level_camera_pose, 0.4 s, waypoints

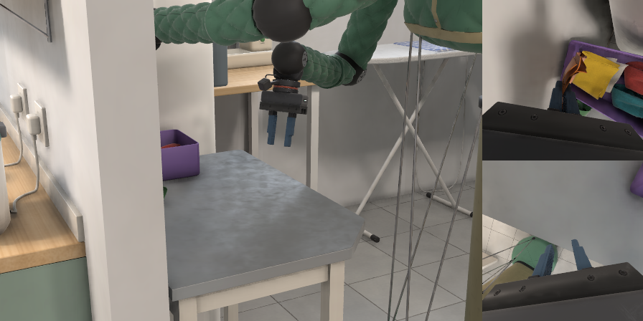R 88 468 1674, -13 96 -24, -87 0 48, 35. L -325 355 1671, -51 82 -25, 74 57 36, 4. Base. Camera 560, 0 30 96, 100 2 0
R522617669487596476413500548035 L419589668449582475574557536004 B500500500

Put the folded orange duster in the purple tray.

R522617668 L414610665442576472569565533000
